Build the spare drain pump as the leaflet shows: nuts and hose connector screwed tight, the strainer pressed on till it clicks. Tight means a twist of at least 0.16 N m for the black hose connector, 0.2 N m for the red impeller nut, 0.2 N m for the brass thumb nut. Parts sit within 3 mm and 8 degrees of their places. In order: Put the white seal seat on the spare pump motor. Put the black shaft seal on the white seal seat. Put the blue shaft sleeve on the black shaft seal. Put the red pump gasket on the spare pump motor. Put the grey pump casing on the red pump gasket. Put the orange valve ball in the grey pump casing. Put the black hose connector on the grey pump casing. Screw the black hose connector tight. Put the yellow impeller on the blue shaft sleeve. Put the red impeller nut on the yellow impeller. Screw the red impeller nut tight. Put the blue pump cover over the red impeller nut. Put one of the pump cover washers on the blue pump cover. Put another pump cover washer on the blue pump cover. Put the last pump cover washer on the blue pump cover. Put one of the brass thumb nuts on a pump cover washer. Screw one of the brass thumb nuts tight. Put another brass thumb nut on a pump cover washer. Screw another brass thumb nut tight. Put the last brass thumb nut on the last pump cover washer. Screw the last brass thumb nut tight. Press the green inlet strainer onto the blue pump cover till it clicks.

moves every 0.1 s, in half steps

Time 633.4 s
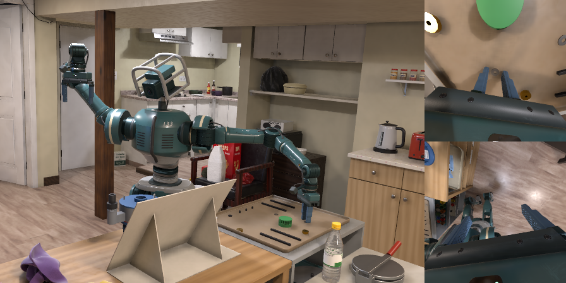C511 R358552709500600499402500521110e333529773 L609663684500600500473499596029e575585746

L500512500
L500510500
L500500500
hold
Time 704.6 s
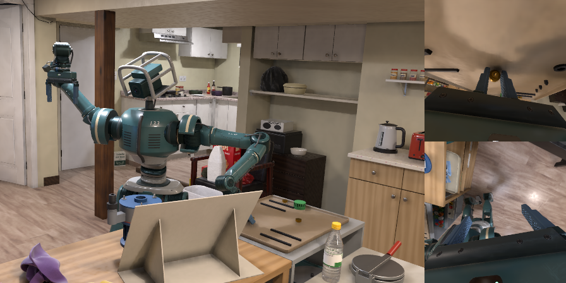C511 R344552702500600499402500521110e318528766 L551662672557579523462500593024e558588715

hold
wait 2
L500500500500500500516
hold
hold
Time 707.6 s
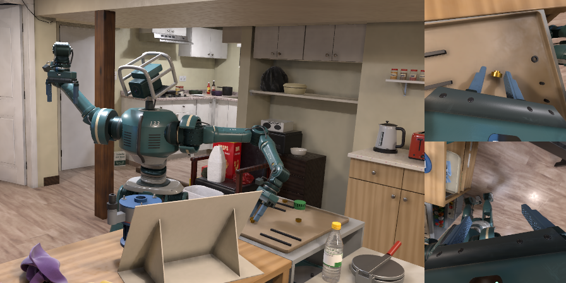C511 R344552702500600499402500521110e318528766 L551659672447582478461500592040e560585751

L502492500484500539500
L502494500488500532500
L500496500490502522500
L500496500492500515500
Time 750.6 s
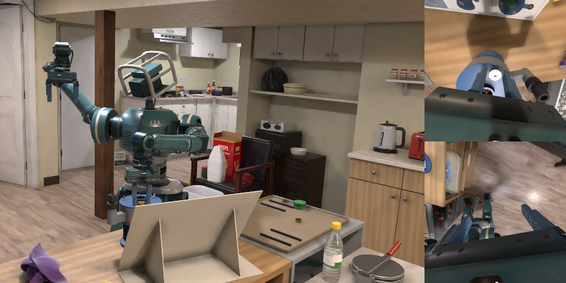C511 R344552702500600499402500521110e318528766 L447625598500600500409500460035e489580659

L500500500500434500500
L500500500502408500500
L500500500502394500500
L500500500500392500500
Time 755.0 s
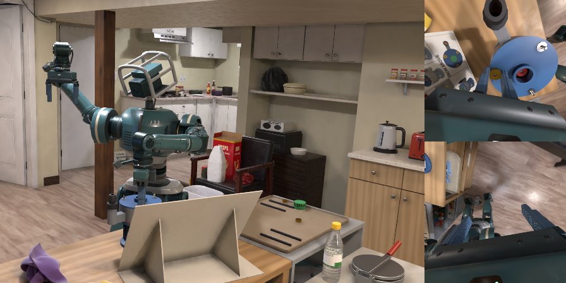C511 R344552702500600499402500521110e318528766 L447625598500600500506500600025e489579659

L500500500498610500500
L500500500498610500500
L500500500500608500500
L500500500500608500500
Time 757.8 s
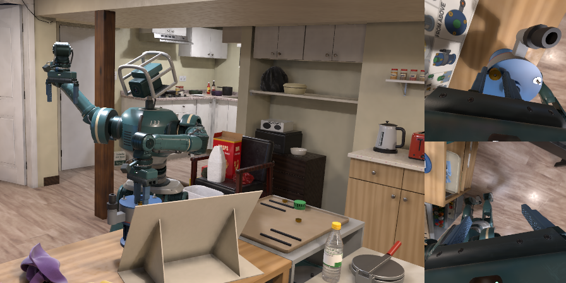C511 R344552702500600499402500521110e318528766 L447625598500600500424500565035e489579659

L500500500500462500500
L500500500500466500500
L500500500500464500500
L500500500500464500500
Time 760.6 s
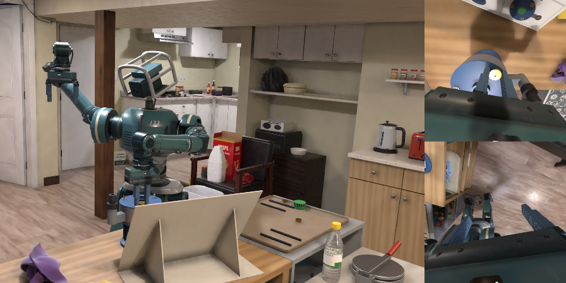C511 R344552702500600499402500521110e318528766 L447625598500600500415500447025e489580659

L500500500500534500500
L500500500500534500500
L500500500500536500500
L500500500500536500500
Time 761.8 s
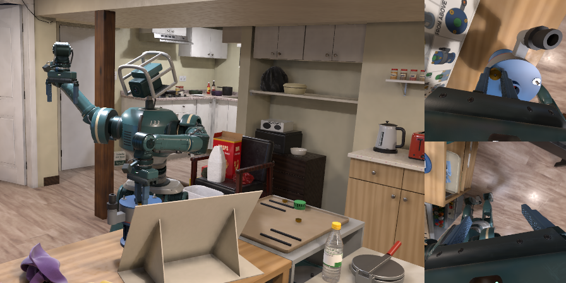C511 R344552702500600499402500521110e318528766 L447625598499600500432499573025e490580659

L500502500499578498500
L500502500500552500500
L500502500500538500500
L500502500500536500500
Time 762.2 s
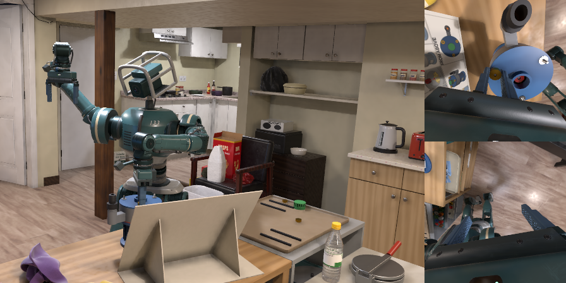C511 R344552702500600499402500521110e318528766 L447625598500600500471500596025e489579659

L500502500500534500500
L500502500500540500500
L500502500498564500500
L500502500498586500500
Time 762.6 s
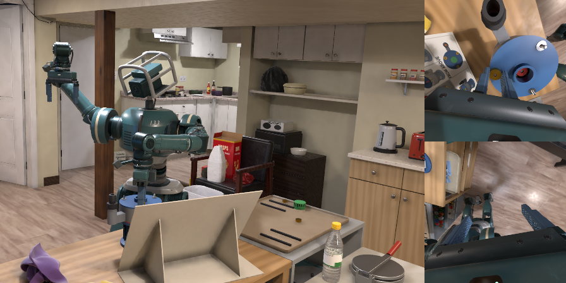C511 R344552702500600499402500521110e318528766 L447625598500600500506500600025e489579659

L500502500498574500500
L500502500500552500500
L500502500500542500500
L500502500500538500500
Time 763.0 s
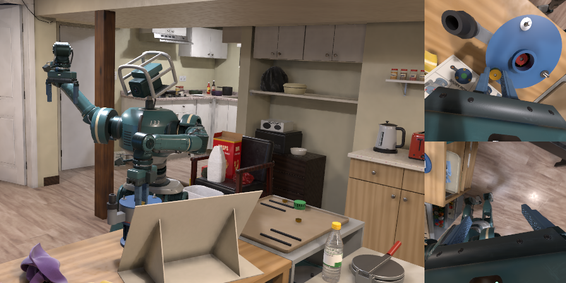C511 R344552702500600499402500521110e318528766 L447625598500600501548500588025e489579659

L500502500500528500500
L500502500500518500500
L500500500500496500500
hold
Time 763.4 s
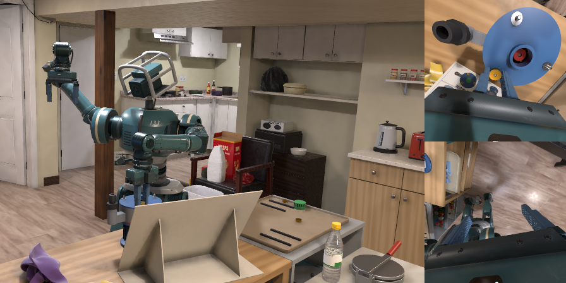C511 R344552702500600499402500521110e318528766 L447625598500600501558499581025e489579659

hold
hold
hold
L500500500500506500500
L500500500500514500500
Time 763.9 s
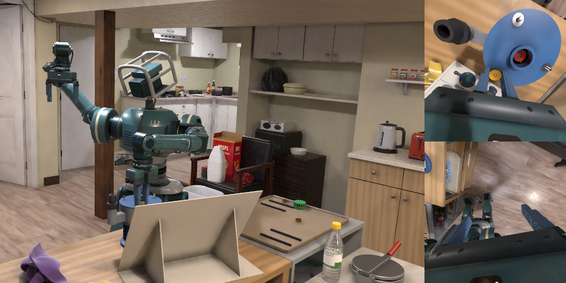C511 R344552702500600499402500521110e318528766 L447625598500600501559499581025e489579659

L500500500500514500500
hold
hold
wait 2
L500500500500502500515
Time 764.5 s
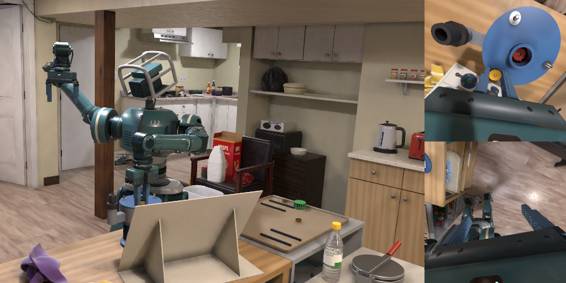C511 R344552702500600499402500521110e318528766 L447625598500600501562499579025e489579659

L500500500500502500510
hold
L500500500500500500500
L502490500
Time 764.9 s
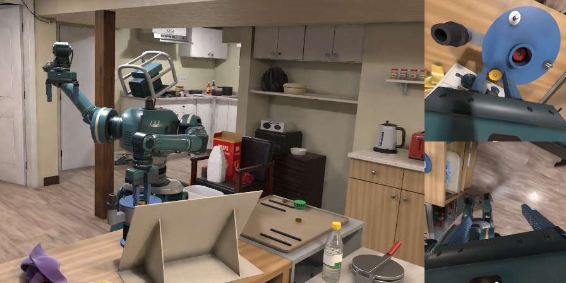C511 R344552702500600499402500521110e318528766 L447625598500600501562499578035e489579659

L508472502
L520464511500496500500
L540470522500490500500
L560484533500482500500
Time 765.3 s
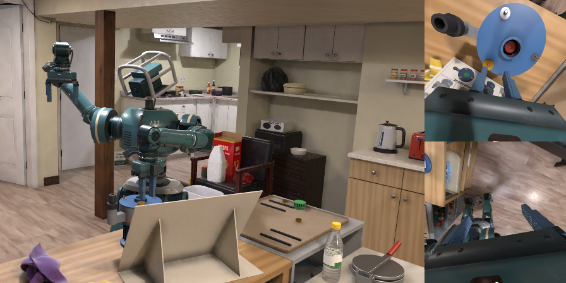C511 R344552702500600499402500521110e318528766 L453618602500600500558500581035e495577660

L573498539500470500500
L581510545500464500504
L589516549502464500500
L595518550502466500500
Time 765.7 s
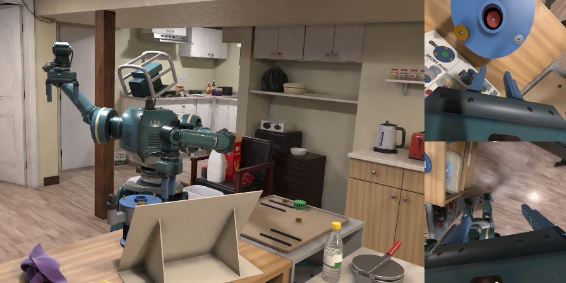C511 R344552702500600499402500521110e318528766 L471621611500600500536500593039e516579666

L597520551502466500500
L594520552502466500500
L592520552502466500500
L594520552500466498503
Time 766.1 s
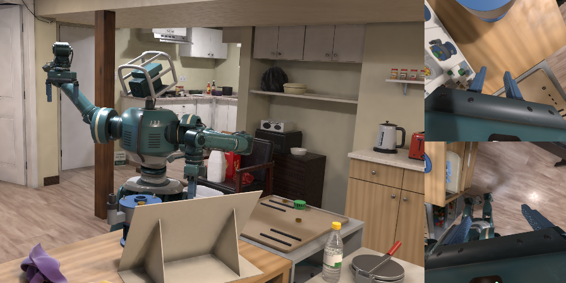C511 R344552702500600499402500521110e318528766 L491625623500600500511500599039e535582679

L595520550500466498500
L595520550502466500494
L595520550502468500500
L595518550500466500500
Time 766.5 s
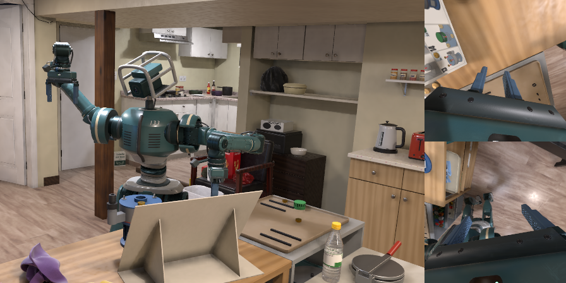C511 R344552702500600499402500521110e318528766 L512629634500600500486500599036e549584695

L593518550500466500500
L593518550502466500500
L595520550502466500500
L595520550500468498500
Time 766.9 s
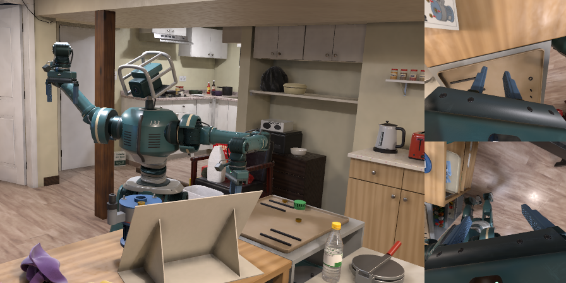C511 R344552702500600499402500521110e318528766 L532633645500600500461500592036e557584713

L595520550500468498500
L595520550500466500500
L595520550500466500500e511496571
L593518550500466500500e509500564
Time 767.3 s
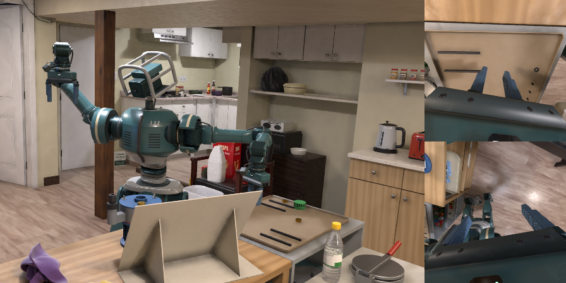C511 R344552702500600499402500521110e318528766 L552638656500600500440500580036e561583729

L593518550500466500500e504502557
L595520550500466500500
L597520551500466498500
L595520550500466498500
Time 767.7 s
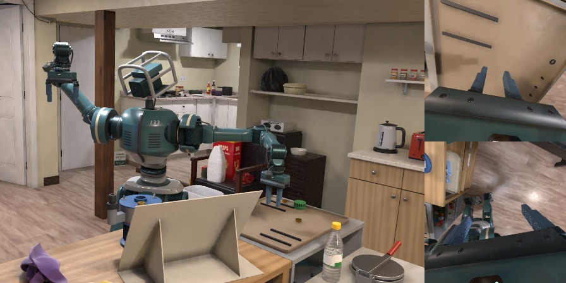C511 R344552702500600499402500521110e318528766 L573642667500600500421500562036e561582740

L593520550500466500500
L591520549500466500500
L585520546500464500500
L575522539500468498500e500508506
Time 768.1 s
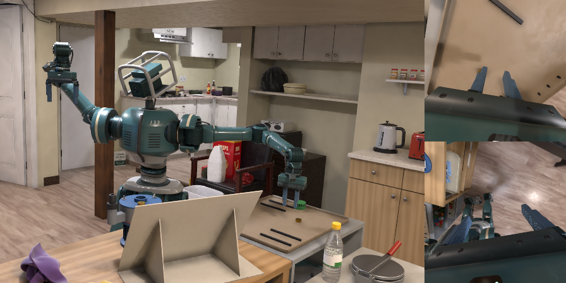C511 R344552702500600499402500521110e318528766 L591646677500600500408499539036e561581745

L565526535500474498500
L551532527500484500500
L532538518500494500500
L516538508
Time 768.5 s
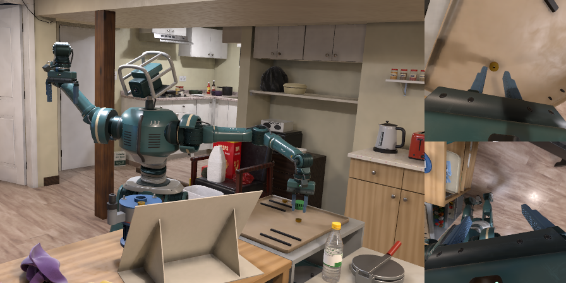C511 R344552702500600499402500521110e318528766 L601653683500600500405499530036e561583744

L507536504
L502530500
L500524500
L500514500
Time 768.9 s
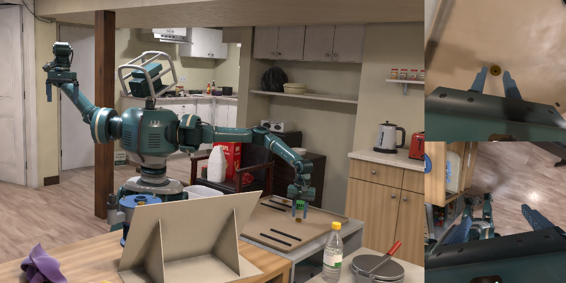C511 R344552702500600499402500521110e318528766 L601659683500600500405500530036e561583742

hold
hold
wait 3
L500502500
L498504501
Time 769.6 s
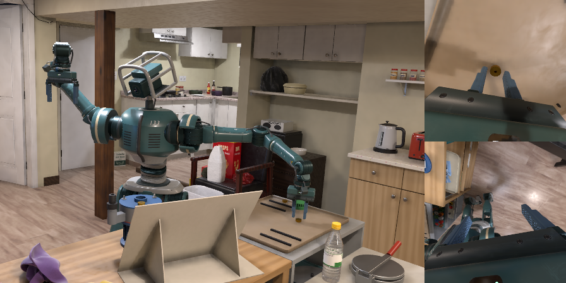C511 R344552702500600499402500521110e318528766 L601660683500600500405500530036e561583742

L498508501
L500510502
L500510500
L500510500
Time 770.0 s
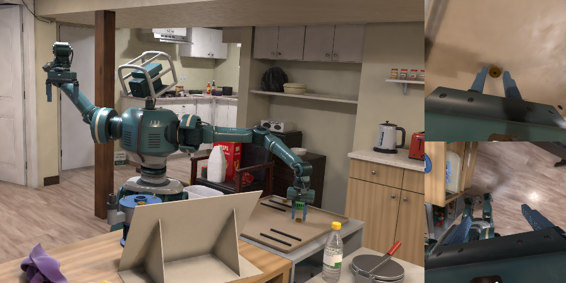C511 R344552702500600499402500521110e318528766 L601662683500600500405500530036e561584742

L500512500
L500512500
L500512500
L500510500
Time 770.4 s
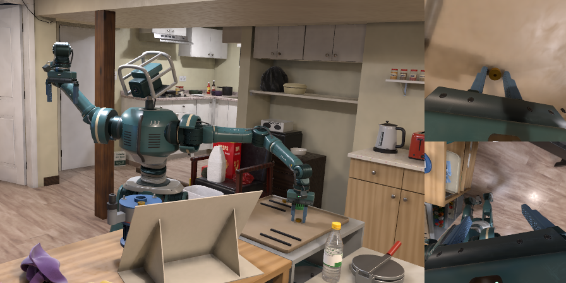C511 R344552702500600499402500521110e318528766 L601664683500600500405500530036e561584741

L500510498
L500500500
hold
hold
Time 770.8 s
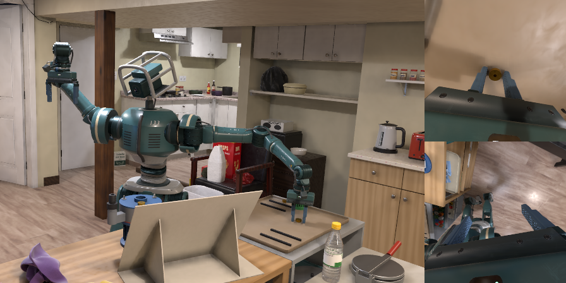C511 R344552702500600499402500521110e318528766 L601664683500600500405500530036e561584741

hold
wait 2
L500500498500500500484
hold
hold
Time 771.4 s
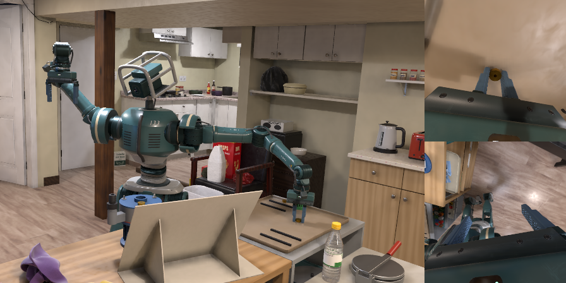C511 R344552702500600499402500521110e318528766 L601664683500600500405500530025e561584741

hold
hold
L500500500500500500493
hold
L500500500500500500504
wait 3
L494478499
L485454494500498500500
L464442487500494500500
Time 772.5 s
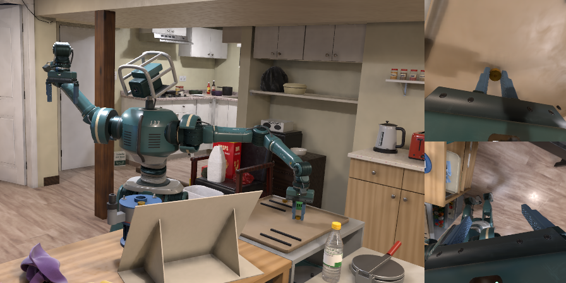C511 R344552702500600499402500521110e318528766 L600660682500600500405500530025e561583743

L443442480500488500500
L428448474500478500500
L421458470500468500500e500500510
L411466467501466502500
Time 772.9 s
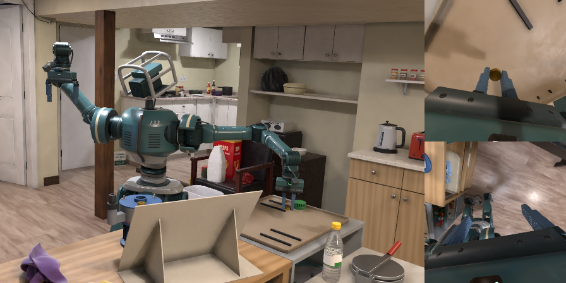C511 R344552702500600500402500521110e318528766 L586649677501600500401501515025e560581747

L404470464500466502500
L402474463500466502500
L402474463500466502500
L400474463501468502500
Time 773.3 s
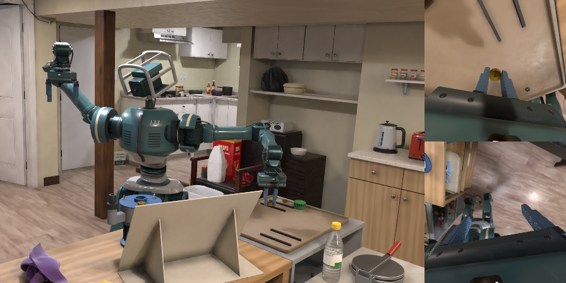C511 R344552702500600500402500521110e318527766 L565642669501600500401501490025e561580744

L400476463501468502500e502510457
L402476463500468502500
L403474461500466500500
L403474461500466500500
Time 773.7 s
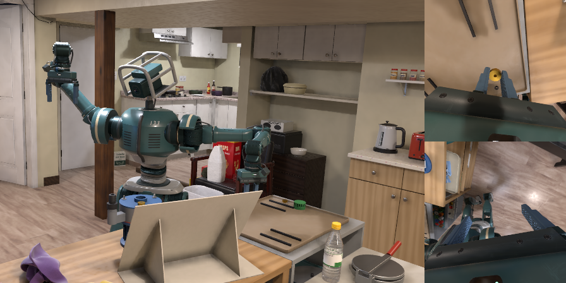C511 R344552702500600499402500521110e318528766 L544637661501600500406501466025e561582734

L400476463500468502500
L400476463501468502500
L402474463502468500500
L403474461500468500500
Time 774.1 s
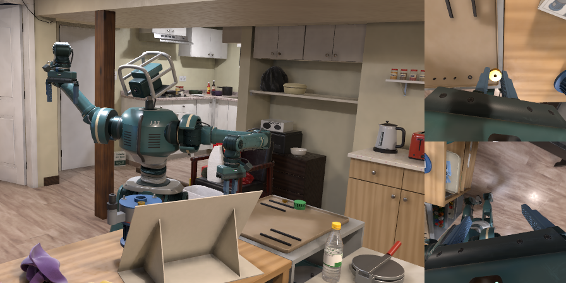C511 R344552702500600499402500521110e318528766 L522632652501600500417501445025e559584717

L402474463500468502500
L400474463500466502500
Re500500502 L403476461500466500500e458496413
L403476461500468500500
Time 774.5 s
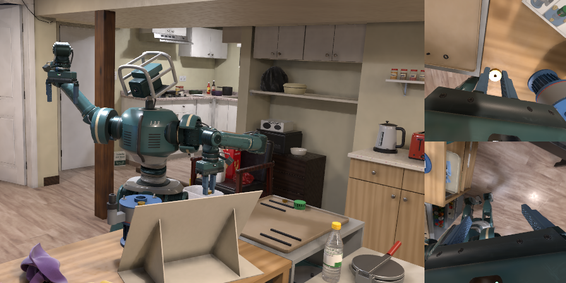C511 R344552702500600499402500521110e318528766 L501626644500600500432501426025e551585698

L403474461500468500500
L402476463500468502500
L402474463500468502500
L402474463500468500500
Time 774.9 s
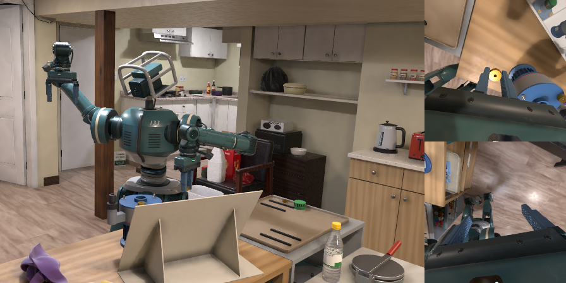C511 R344552702500600499402500521110e318528766 L480621636500600500452500412025e537583681

L403474461500468500500
L401476461500468500500
L403474461498470501500
L402476463498480501500e415464460
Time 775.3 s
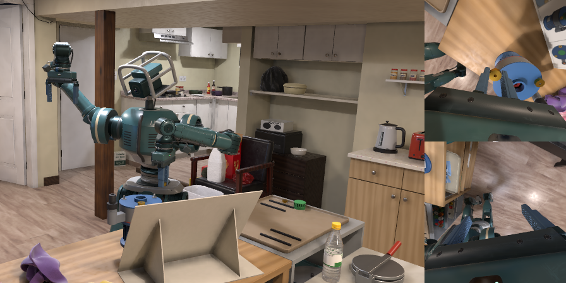C511 R344552702500600499402500521110e318528766 L459615627501600501473501404025e519580668

L402476463500486502500e411454467
L410478465500478500500
L418484467500470500500
L429492472498468500500
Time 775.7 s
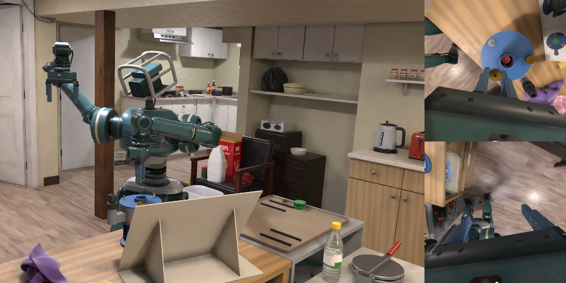C511 R344552702500600499402500521110e318528766 L439611620500600501490501401025e499573662

L440498477498470500500
L457510483500476502500
L470520488500484502500
L485532492
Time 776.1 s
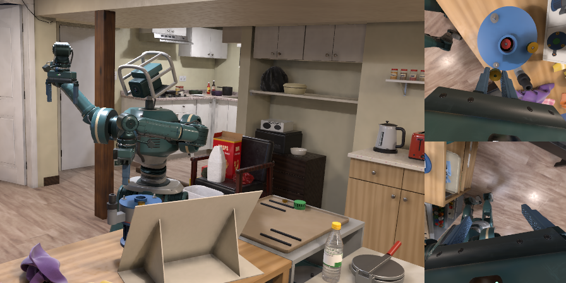C511 R344552702500600499402500521110e318528766 L429613616500600500508500400025e488573660

L497536497
L500532500
L500522500
L500516500
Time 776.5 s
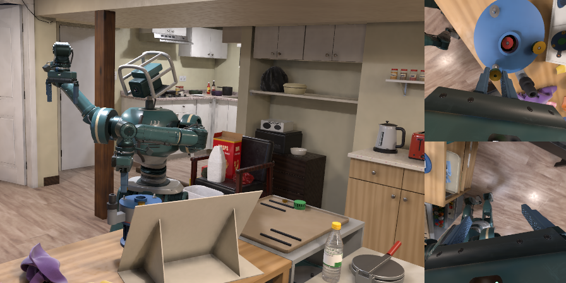C511 R344552702500600499402500521110e318528766 L428619616500600500508500400025e488576660

L502514500
L502510500
hold
hold
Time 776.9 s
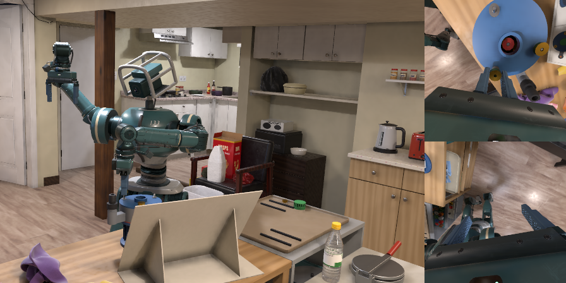C511 R344552702500600499402500521110e318528766 L429621616500600500508500400025e488577660

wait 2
L498500500
L498504500
L498508500
L498510500
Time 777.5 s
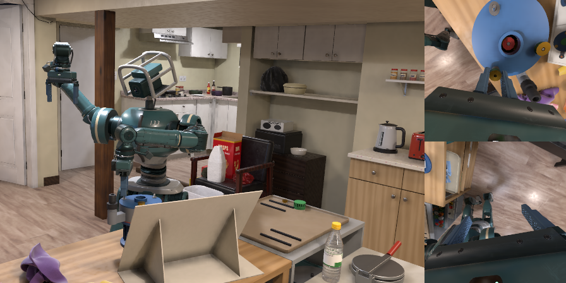C511 R344552702500600499402500521110e318528766 L428622616500600500508500400025e488577660

L500510500
L500510500
L500512500
L500512500
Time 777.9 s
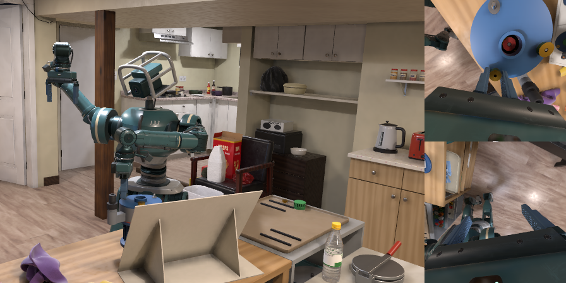C511 R344552702500600499402500521110e318528766 L428625616500600500508500400025e488578659

L500508500
hold
hold
L500504500500544500500
L500504500500588500500
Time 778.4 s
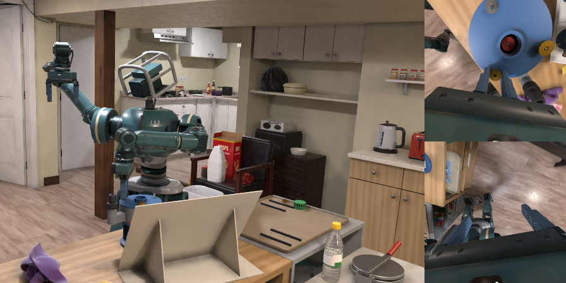C511 R344552702500600499402500521110e318528766 L428625615500600500496500400024e488579659

L500504500500604500500
L500504500498606500500
L500504500498608500500
L498504500498608500500
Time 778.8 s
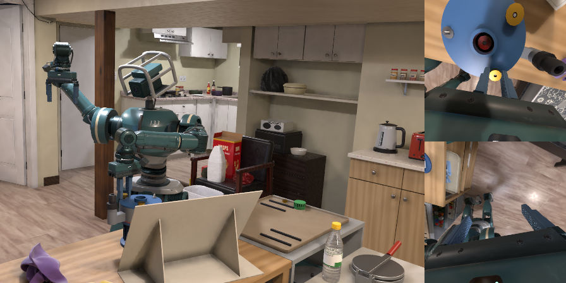C511 R344552702500600499402500521110e318528766 L428625616500600500427500431024e488579659

L498504500498608500500
L498504500498608500500
L498504500500608500500
L498506500500608500500
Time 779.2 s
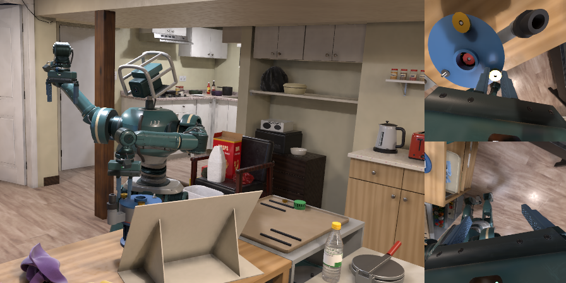C511 R344552702500600499402500521110e318528766 L428625616500600500400500503024e488579659

L498506500500608500500
L498506500500608500500
L498506500498608500500
L498506500498608500500
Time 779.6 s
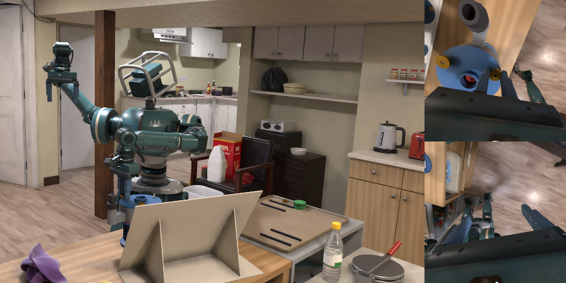C511 R344552702500600499402500521110e318528766 L428625616500600500432500573024e488579659

L498506500500608500500
L498506500500608500500
L498506500500608500500
L498506500500608500500
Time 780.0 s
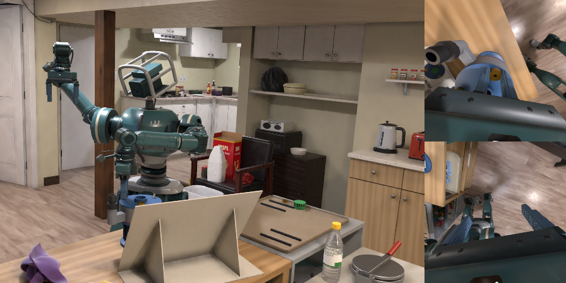C511 R344552702500600499402500521110e318528766 L428625615500600500504500600024e488579659

L498506500498608500500
L498506500498608500500
L498506500500608500500
L498506500500608500500
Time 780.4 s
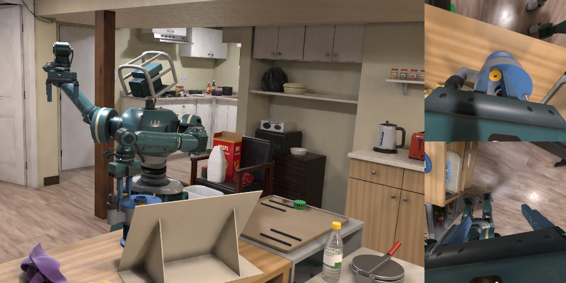C511 R344552702500600499402500521110e318528766 L428625615500600500573500568024e488579659

L498506500498610500500
L498506500498610500500
L498506500500608500500
L498506500500608500500
